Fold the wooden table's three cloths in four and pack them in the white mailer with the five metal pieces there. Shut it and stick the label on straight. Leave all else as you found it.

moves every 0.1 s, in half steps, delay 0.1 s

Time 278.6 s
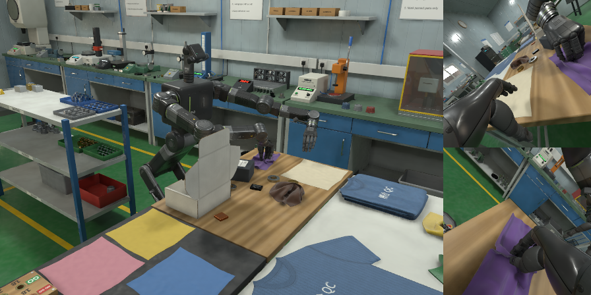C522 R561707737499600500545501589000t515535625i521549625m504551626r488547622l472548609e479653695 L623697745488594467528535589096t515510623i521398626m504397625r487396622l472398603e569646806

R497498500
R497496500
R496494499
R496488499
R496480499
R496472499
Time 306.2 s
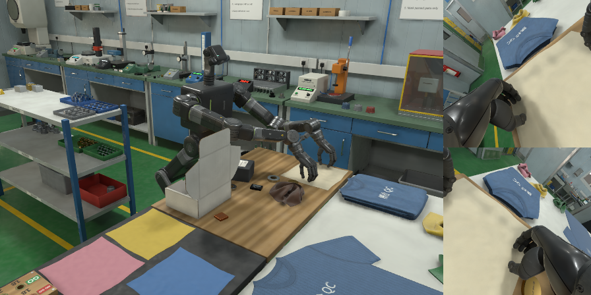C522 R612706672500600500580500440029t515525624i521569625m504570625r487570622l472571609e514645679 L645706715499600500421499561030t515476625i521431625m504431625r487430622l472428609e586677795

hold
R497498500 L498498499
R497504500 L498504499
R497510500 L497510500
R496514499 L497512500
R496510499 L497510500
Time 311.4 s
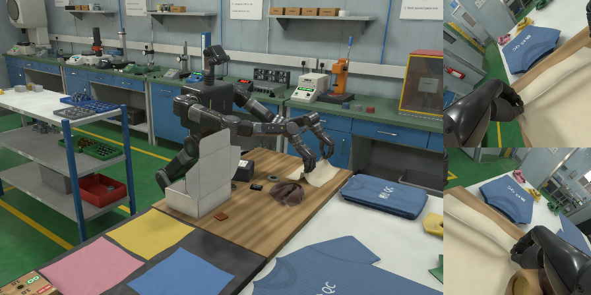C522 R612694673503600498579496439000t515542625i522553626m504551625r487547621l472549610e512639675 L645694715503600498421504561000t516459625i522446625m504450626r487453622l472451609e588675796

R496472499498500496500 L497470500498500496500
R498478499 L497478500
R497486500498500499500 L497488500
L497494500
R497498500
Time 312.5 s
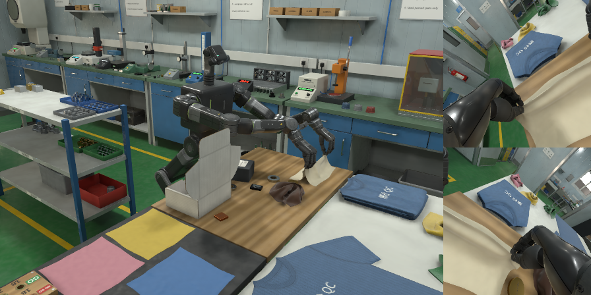C522 R612690673505600496579494439000t515543625i522553626m504551625r487547621l472549610e512638674 L645690715505600496421506561000t516459625i522446625m504450626r487453622l472451609e589674796

R502470494496500495500 L503470495496500495500
R505460493495500494500 L507460493495500494500
R506462495495498494500 L506460495496500492500
R507460493496498492500 L507460493496500492500
R509458491494500491500 L507460490495500494500
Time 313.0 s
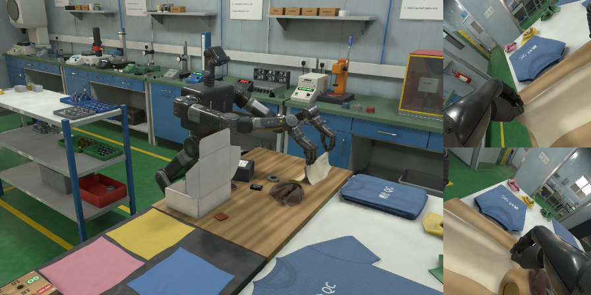C522 R613683672508599493579489439000t515543625i522553626m504551625r487547621l472549610e512636673 L646683714509599494421511560000t516459625i522446625m504450626r487453622l472451609e591673795

R508458489494500491500 L510458490493500493500
R507464493492500490500 L509462491492500490500
R505472493492500490500 L505470493492500490500
R496496502492500490500 L496498502494500491500
R487518505494500491500 L487520508494500491500
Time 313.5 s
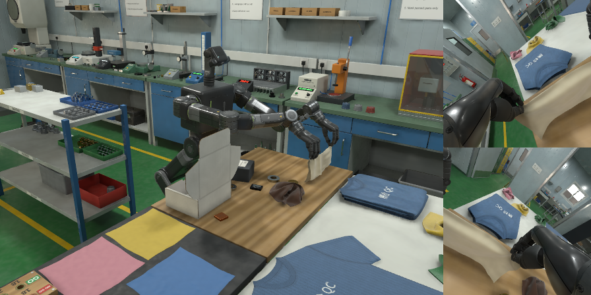C522 R616675669516598488578480441000t515542625i522552626m504551625r487547621l472549610e511633672 L649675712516598488422520560000t516459625i522446625m504450626r487453622l472451609e592671794

R479530512494500491500 L481530513494500491500
R477524516494500491500e484514484 L475524514494500491500
R472518519494500491500e483508483 L472516519494500491500
R468512522496500492500 L468512522494500491500
R464510524495500494500 L466508525494500491500
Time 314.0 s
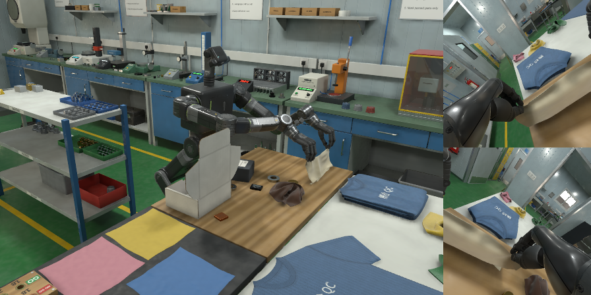C522 R613680672523596483576471442000t515542625i522552626m504551625r487547621l472549610e507636668 L645680715523596483424528558000t516458625i522446625m504450626r487453622l472451609e588678801

R463510525495500494500 L463510525493500493500
R464510524493500493500 L466510525493500493500
R464512524494500491500 L467512523495500494500
R467512523496500492500 L468512522496500492500
R468514522495500494500 L467512523496500492500
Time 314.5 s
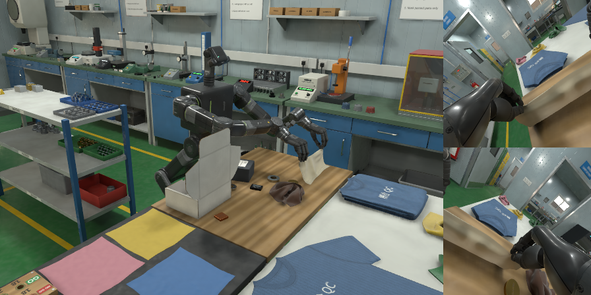C522 R605683678529593478574463444000t515542625i522552626m504551625r487547621l472549610e503639664 L638683720529593478426536556000t516458625i522446625m504450626r487453622l472451609e584685810

R468514522495500494500e490510493 L467514523496500492500
R468514522495500494500e490510493 L468514522495500494500
R468514522496500492500e492512494 L468516522495500494500
R468516522496500492500 L469516520495500494500
R468518522495500494500 L469516520496500492500
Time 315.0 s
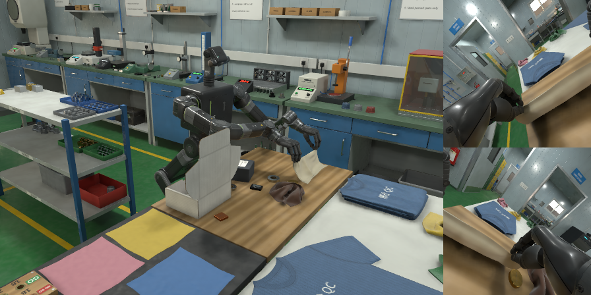C522 R598686683534590474572457445000t515542625i522552626m504551625r487547621l472549610e500643663 L631686726534590474428543555000t516458625i522446625m504450626r487453622l472451609e578690819

R469518520495500494500 L469516520496500492500
R471520521493500493500 L471518521496500492500
R472522519494500491500 L471522521494500491500
R472522519494500491500 L472522519494500491500
R472522519496500492500e496518502 L472522519494502491500e465510539
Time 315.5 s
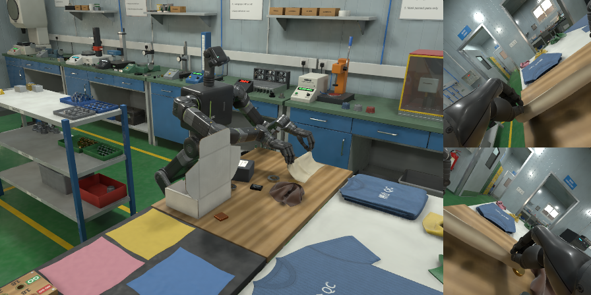C522 R592691688540587470569450448000t515542625i522552626m504551625r487547621l472549610e498648662 L625691731540587470431550553000t516458625i522446625m504450626r487453622l472451609e571695827

R470522518495500494500e498518503 L472522519495500494500e466508538
R472522519493500493500e498518506 L472522519495500494500
R472524519493500493500m500494497e498524506 L472524519495500494500
R472524519496500492500e498524506 L473522518496500492500
R473522518497500493500e498522506 L472522519496500492500
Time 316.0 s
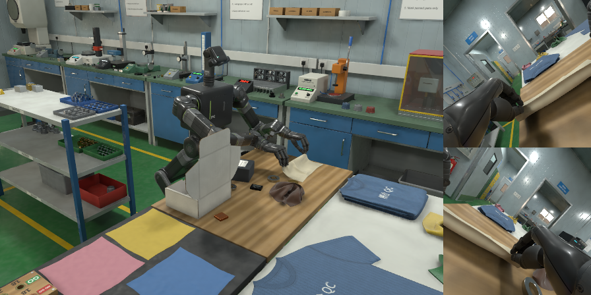C522 R586697693545582465566443450000t515542625i522552626m504551625r487547621l472549610e497653663 L619697735545583466434556550000t516458625i522446625m504450626r487453622l472451609e562697836

R472522519496500495500 L472522519495500494500
R472520519496500495500 L472522519496500495500
R472522519496500495500 L473522518496500495500
R475518514496502495500 L477518516
R483514510 L482514512498500496500
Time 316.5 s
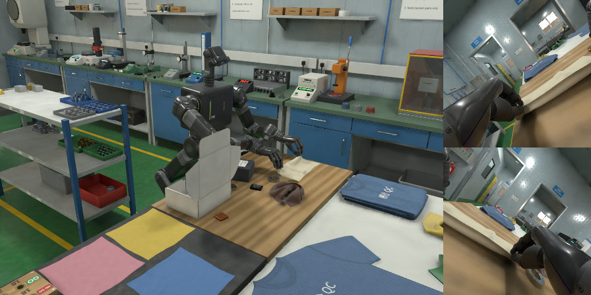C522 R579703698549579463562438452000t515542625i522552626m504551625r487547621l472549610e496659665 L612703740549579463438562548000t516458625i522446625m504450626r487453622l472451609e550700844

R489508505498500499500
hold
L498498499
hold
hold
hold
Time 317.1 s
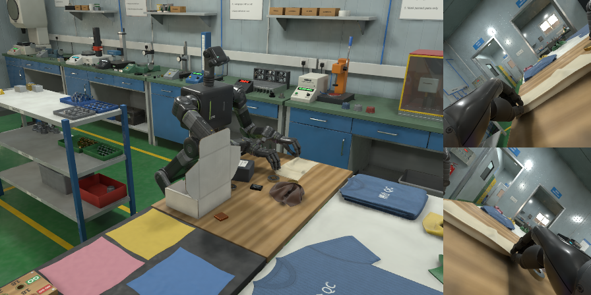C522 R578704699550578462562437453000t515542625i522552626m504551625r487547621l472549610e496660666 L611704742550578462439563548000t516458625i522446625m504450626r487453622l472451609e548701845

hold
R500498497
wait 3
Lt501477490
Rt502515493i498492496m500498498r500504501l499503500 Lt500485493i499507497m500502498r500496500l500496500
Rt501500498i499502499m500506500r500509500l499508500 Lt499499498i499499499m500494499r500492500l499490501
Rt501490499i499511500m500511500r500514501l500514500 Lt499510500i499493500m500488500r500488500l500488500
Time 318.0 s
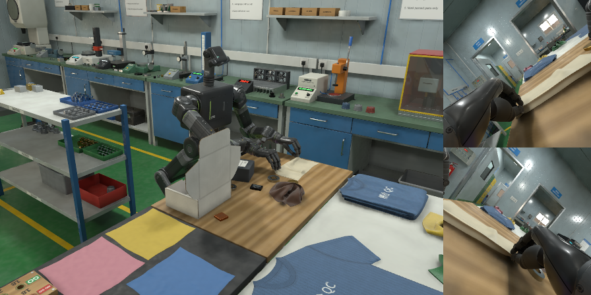C522 R578704699550578462562437453000t514542624i521553626m504552625r487551622l472552609e496660666 L611704742550578462439563548000t516458624i521445625m504448625r487450622l472448609e548701845

Rt501488501i500510500m501511501r500509500 Lt499512500i500492500m501488500r501492500l500489500
Rt501488501i500509500r500508500l500508500 Li500492501r500491500l500493499
Rt500495501i500503500l501504500 Lt500505500i500497500m500497500l501495500
Rt500499500i500500499 Lt500501500
Ri500499500 Li500501500m500501500
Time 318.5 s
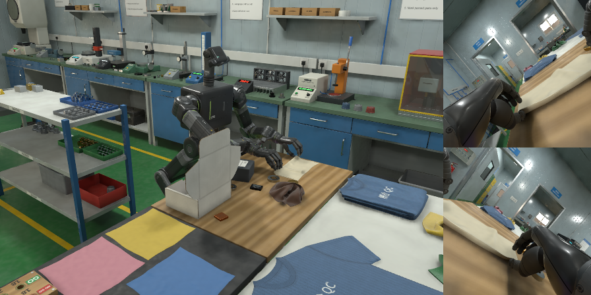C522 R578704699550578462562437453018t515530625i521564625m505563626r487563621l472564610e496660665 L611704742550578462439563548017t515469624i521437625m504437625r487438622l472436609e548701845

Lm500501500
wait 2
R491482506505500506500t500495500i500505500m499505500r500505500l500506500 L492480504504500508500t500506500i500494500m500494500r500494500l500494500
R485464511511500512500t500490500i500510500m499510500r500510500l500509500e501474488 L485464511510500514500i500493500m500493500r500493500l500493500
R486452510513496519500t500491500i500509500l500509500 L485450511513502519500t500506500
R492458504514490522500 L491456509515504520500
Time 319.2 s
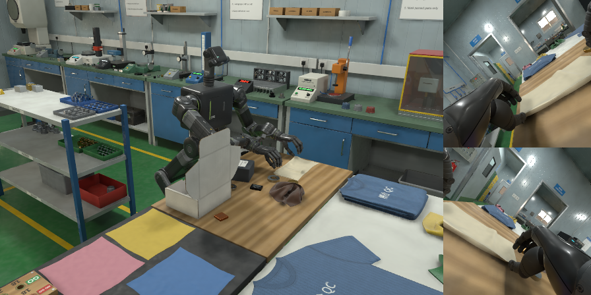C522 R576701700546582465565442450029t515525625i521569625m504569626r487570621l473572610e496659665 L609701743546582465435558550027t515474624i521432625m504432625r487432622l473429609e551699845

R501466498513482524500 L504460505515506518500
R508472496513476524500 L512466504516508516500
R513476492511474522500 L518472503514508515500
R516478491511474522500 L523474506513508516500
R519482494511474522500e490450483 L526478508513508516500
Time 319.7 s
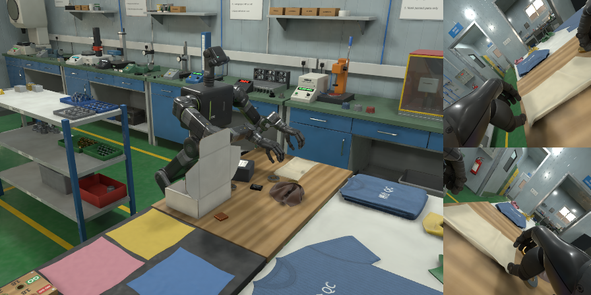C522 R578694700532593482584463459036t515521624i521572625m504573626r487573621l473575610e491647658 L611693745530592474431540560030t515476624i521431625m504431625r487430622l473428609e569690843

R519484494511474522500 L528478509512510514500
R522484493511474522500 L527478507512510514500
R521486495511474522500 L525478506512510514500
R521486495507472517500 L524478507511510512500
R518490498502468514500 L523480509509512509500
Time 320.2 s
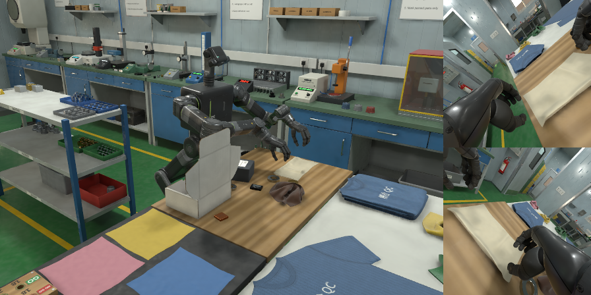C522 R583691700517599496596483477036t515521624i521572625m504573626r487573621l473575610e491637656 L618688747518597482432525569030t515476624i521431625m504431625r487430622l473428609e579681842

R520490499500466510500 L523480509508514506500
R520490502499464509500 L521480508507514505500
R522490503499464509500 L524482507507514505500
R524492504499464509500 L524482507507514505500
R527492507500466507500 L526482508508514506500
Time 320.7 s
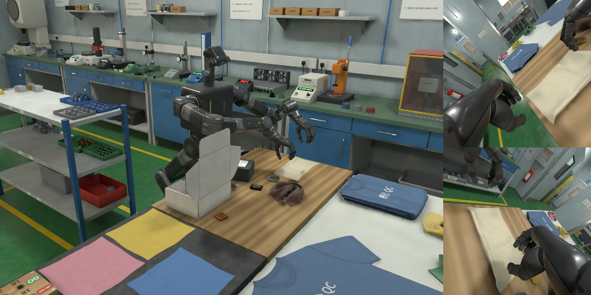C522 R587690700509600499600491503036t515521624i521572625m504573626r487573621l473575610e492632656 L623685749512598486439518577030t515476624i521431625m504431625r487430622l473428609e583676843

R527492507500466507500e525484517 L525482510508514506500
R527494507499466509500 L525484510507514507500
R527494507499466509500 L524484507505514506500
R523496509500472507500 L520488507505512503500
R517496507499478504500 L514490505503508502500
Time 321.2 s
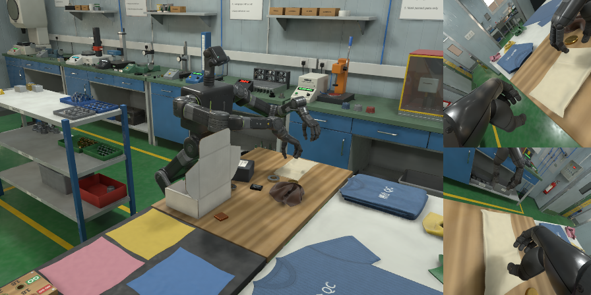C522 R594689702502600500595498530036t515521624i521572625m504573626r487573621l473575610e499630661 L629682751505599491448510585030t515476624i521431625m504431625r487430622l473428609e587671841

L507494505
R500498500500494500500 L502494501
hold
hold
hold
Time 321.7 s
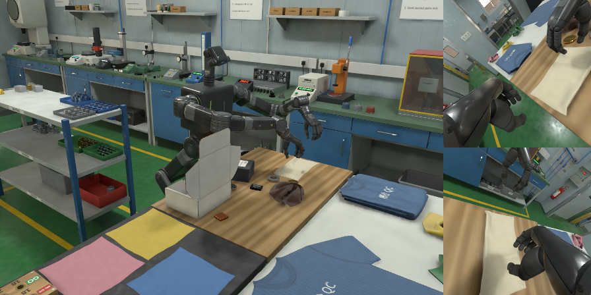C522 R596688702501600500593499538036t515521624i521572625m504573626r487573621l473575610e502631663 L631681752504600492450509586030t515476624i521431625m504431625r487430622l473428609e589669840

R503500507500494500500
R510502514500486500500
R515510520500476500500
R518516523500470500500
R518524523500468500500
R517526521500466500500
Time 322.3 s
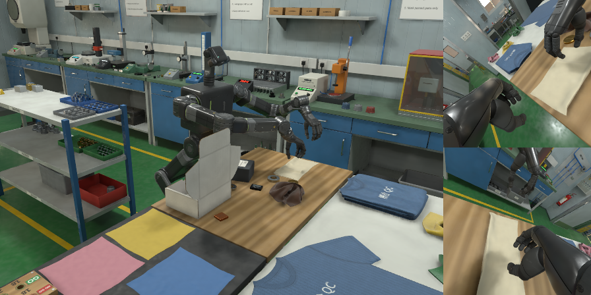C522 R599690705500600500587500549036t515521624i521572625m504573626r487573621l473575610e506635666 L631681752504600492450509586030t515476624i521431625m504431625r487430622l473428609e589669840

R515530518498466499500
R513534516498468499500
R511540515500468500500
R510544514500468500500
R506540512500472500500
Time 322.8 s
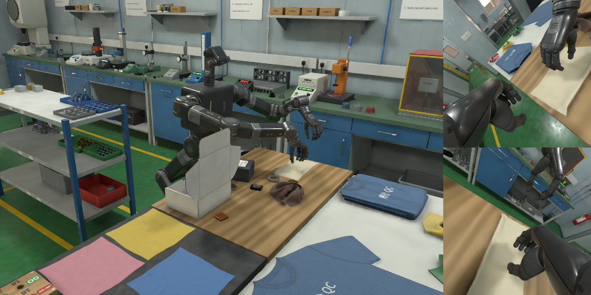C522 R603699710500600500570500571036t515521624i521572625m504573626r487573621l473575610e513644676 L631681751504600492450509586030t515476624i521431625m504431625r487430622l473428609e589669840

R501534508498480499500
R499518502498490499500
hold
hold
hold
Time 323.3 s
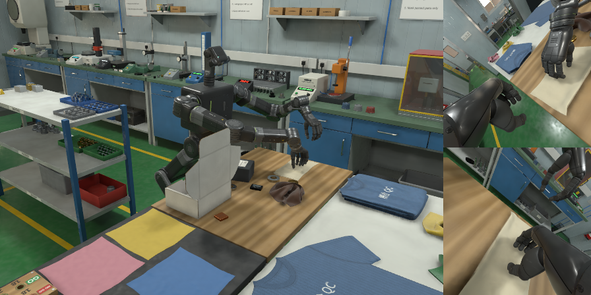C522 R605706711500600500559500581036t515521624i521572625m504573626r487573621l473575610e516648682 L631681752504600492450509586030t515476624i521431625m504431625r487430622l473428609e589669840

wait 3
R497496500
hold
R497496500
hold
hold
R497502500
R497508500
R497512500
R497510500
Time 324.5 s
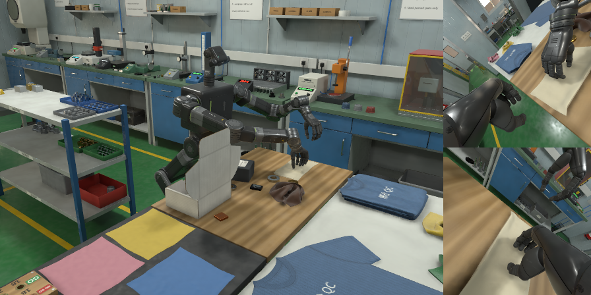C522 R605707711500600499559501581036t515521624i521572625m504573626r487573621l473575610e517649683 L631681751504600492450509586030t515476624i521431625m504431625r487430622l473428609e589669840

R497508500
R497508500
Rm501500500
hold
Rt500501500
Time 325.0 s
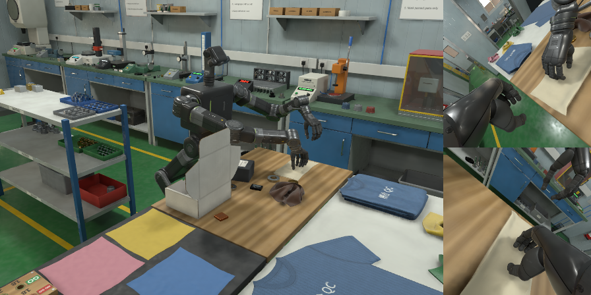C522 R605708712500600499559500581036t515521624i521572625m504572625r487573621l473575610e517650683 L631681752504600492450509586030t515476624i521431625m504431625r487430622l473428609e589669840

Rm500501500
R496506499i500501500
Rt500502500
Ri500502500
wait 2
Rt500506500i500496501m500496501r500495500l500496500
Ri500496500m500496500
Ri500495500m500495500r500495500
Rt500505500i500494500m500495500r500495500l500496500
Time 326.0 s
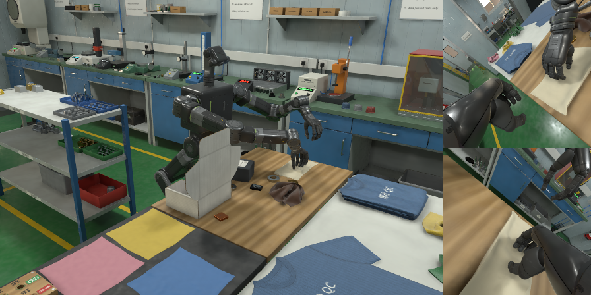C522 R605708712500600499559500581030t515524625i521569625m504569625r487569621l473572610e517649683 L631681752504600492450509586030t515476624i521431625m504431625r487430622l473428609e589669840

Rt500505500m500495500r500495500l500495500
Rt500505500i500495500m500495500r500495500l500495500
Rt500506500i500494500m500495500r500495500l500495500
Rt500506500i500494500m500495500r500495500l500494500
Rt500506500i500494500m500495500r500495500l500494500
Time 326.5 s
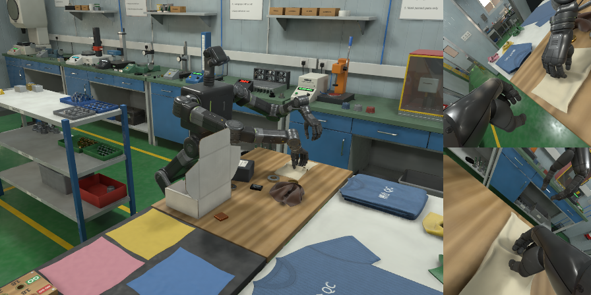C522 R605707712500600499559500581017t514529625i521562626m504562625r487562622l473565610e517649683 L631681752504600492450509586030t515476624i521431625m504431625r487430622l473428609e589669840

Rt501506500i500494500m500495500r500495500l500494500
Rt501507500i500494500m500495500r500495500l500494500
R497506498t501507500i500493500m500495500r500495500l500494500
Rt500508499i500493499m500495500r500495500l500494500
Rt500509499i500491498m500495500r500495500l500494499
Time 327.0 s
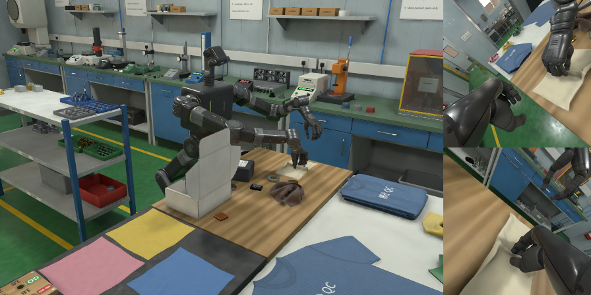C522 R605707712500600499559500581004t515535626i521555627m504555626r487554622l472555610e517649683 L631681752504600492450509586030t515476624i521431625m504431625r487430622l473428609e589669840

R496506499t500505499m500494500r500495500l500494499
Ri500496499m500494499r500495500
Rt501512497i499494498m500497498
Rt502522493i498489496m500495497
Rt503531487i498484493m501493495
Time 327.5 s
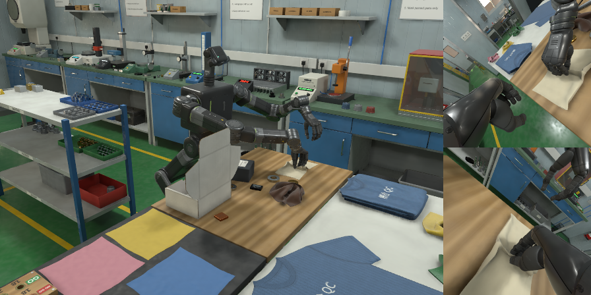C522 R605707712500600499559500581000t515536626i521552626m504551626r487547622l472549609e517649683 L631681752504600492450509586030t515476624i521431625m504431625r487430622l473428609e589669840

Rt504532486i498483493
hold
hold
Rm500491496
Ri494486494
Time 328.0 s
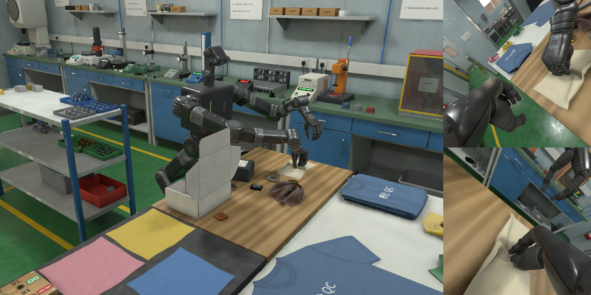C522 R605707712500600500559500581000t515539625i526549625m505551625r487547622l472548609e517649683 L631681751504600492450509586030t515476624i521431625m504431625r487430622l473428609e589669840

hold
hold
Rt505529487i499484493
R498496499
R497492498
